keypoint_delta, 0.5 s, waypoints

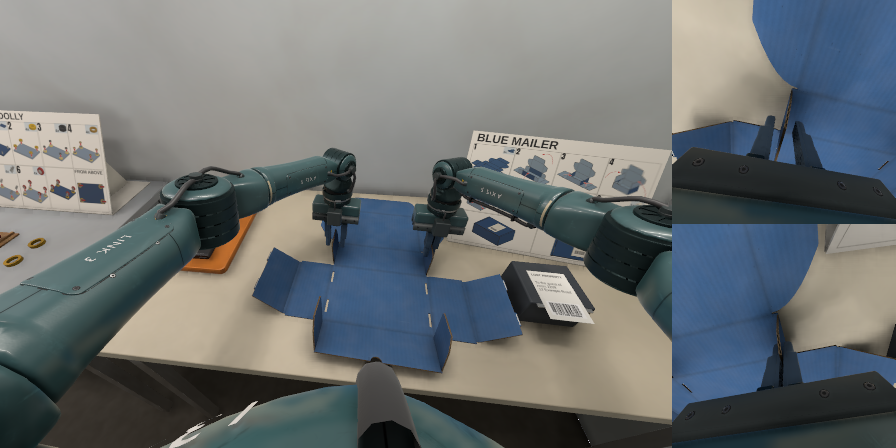R 233 487 436, -3 99 -14, 99 1 -16, 2. L -1 486 472, -3 99 -14, 99 1 -16, 26. Base. Camera 536, 0 67 74, 100 0 0

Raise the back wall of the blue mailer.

R444500506505500498496500500 L443500506501500500501500500 B500500500
